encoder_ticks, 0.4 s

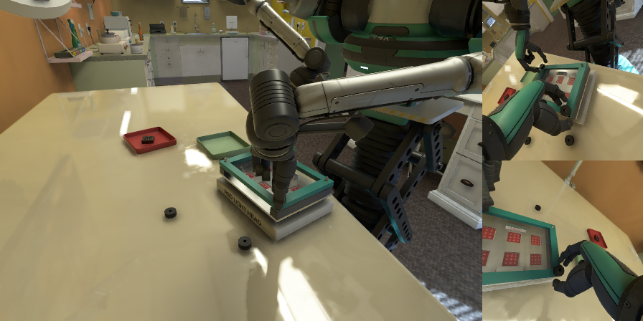R joints 111 27 -128 132 -124 86 -38, 357 -100 96, -1 0 -100, 85 -53 0, 36, tips 15 21 124, 23 73 125, 6 72 125, -10 40 66, -21 39 59. L joints 82 25 -91 60 -60 88 77, 493 89 96, -1 1 -100, 71 71 0, 36, tips 15 -21 125, 24 -72 125, 6 -72 125, -10 -40 66, -22 -39 60. Torso joints 305. Base. Camera 780 372 380, -51 -72 -47, -82 58 1
3309,2353,596,3549,641,3028,1621,36,15,21,124,23,73,125,6,72,125,-10,40,66,-21,39,59,2986,2329,1013,2732,1366,3046,2928,36,15,-21,125,24,-72,125,6,-72,125,-10,-40,66,-22,-39,60,305,0,0,2048

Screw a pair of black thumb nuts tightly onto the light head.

3349,2480,522,3626,436,2846,1339,36,15,21,124,23,72,125,6,72,125,-10,40,66,-21,39,59,2985,2516,996,3004,1308,2708,3397,36,15,-21,125,24,-72,125,6,-72,125,-10,-40,66,-21,-39,60,304,0,0,2048
